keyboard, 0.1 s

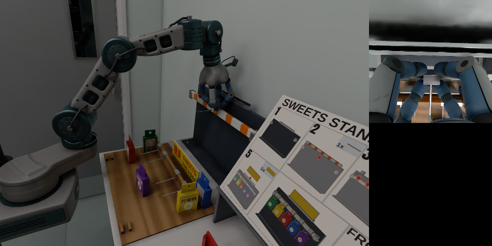R 146 268 752, 26 96 12, -29 20 -94, 25, tips 0 -21 156, 21 0 156, 0 22 156, -20 0 155. Base. Camera 1400, 3 43 90, 100 -7 0

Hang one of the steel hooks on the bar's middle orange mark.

> f4 s1 x15
